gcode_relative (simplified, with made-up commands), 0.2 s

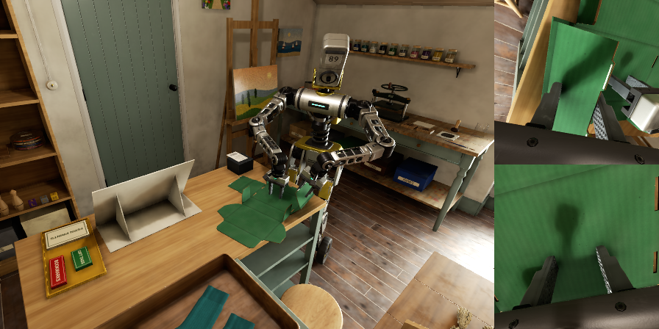R 482 -29 15, 1 0 -100, -5 -100 0, 50. L 502 123 104, -2 -37 -93, -5 -93 37, 38. Base. Camera 1581 474 845, -74 -46 -48, -55 84 4

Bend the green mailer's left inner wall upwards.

T1 G91 G1 X0.0 Y0.0 Z0.0 A0.0 B0.0 C0.0 S49.8
T2 G91 G1 X0.0 Y0.0 Z0.0 A0.0 B0.0 C0.0 S35.0
M100 (base) 0.3 -0.5 -0.1
